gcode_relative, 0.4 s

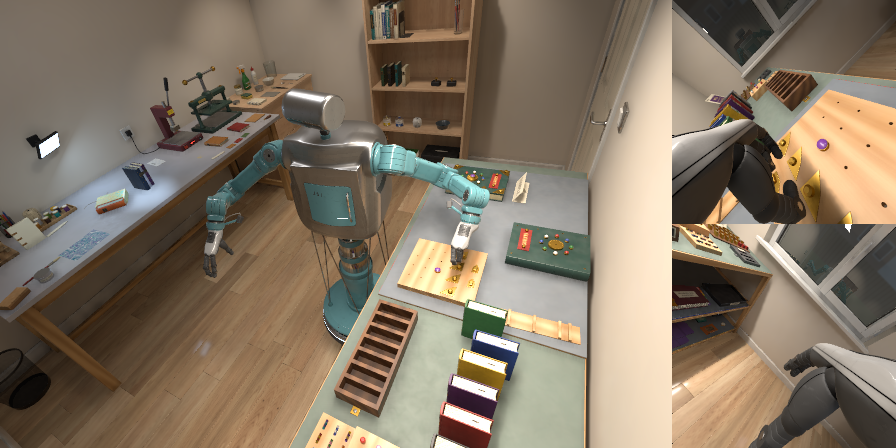R 464 -326 128, 0 0 -100, 100 0 0, 96, tips 15 -12 123, 21 106 124, 4 106 125. L 204 499 88, 3 0 -100, -99 15 -3, 22, tips 16 -21 106, 17 -73 108, 6 -43 74. Base. Camera 1102 554 1014, -67 -38 -63, -37 92 -15

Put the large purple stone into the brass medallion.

T2 G91 G1 X23.8 Y-44.9 Z-30.8 A-0.2 B0.2 C-20.4 S21.9
